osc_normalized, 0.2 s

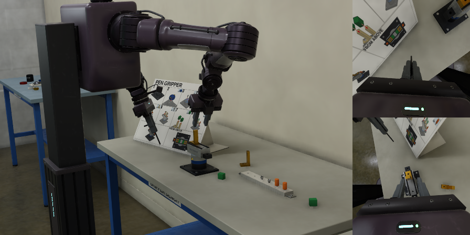R 385 -29 179, 5 52 -86, 98 -18 -5, 32. L 320 235 110, 25 -23 -94, -65 -76 1, 5. Base. Camera -551 -1636 621, 45 86 -22, 88 -47 -5

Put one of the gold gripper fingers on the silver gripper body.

[0.091, -0.049, -0.014, -0.117, 0.057, -0.336, 0.24, 0.000, -0.002, 0.001, 0.000, 0.000, 0.000, 0.99, 0.000, 0.000, 0.000]
